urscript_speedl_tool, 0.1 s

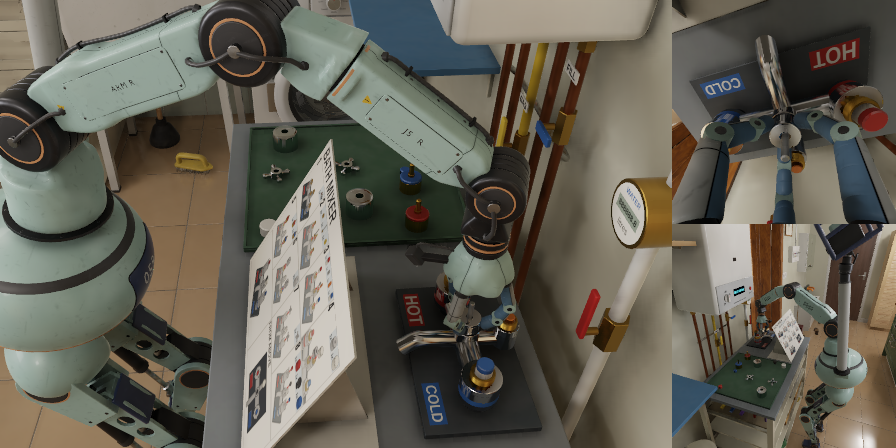R 197 733 612, -1 100 -1, 65 1 76, 31, tips 0 -21 145, 21 9 147, -22 13 146. Base. Camera 827, 0 66 75, 100 0 0

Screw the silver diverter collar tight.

speedl(in_tool([0.001, -0.001, 0.004, 0.01, 0.03, 2.21]), a=5)
rq_move(227)
set_thumb([0.000, 0.000, 0.000])
set_index([0.000, 0.000, 0.000])
set_middle([0.000, 0.000, 0.000])
set_base([0.000, 0.000, 0.00])
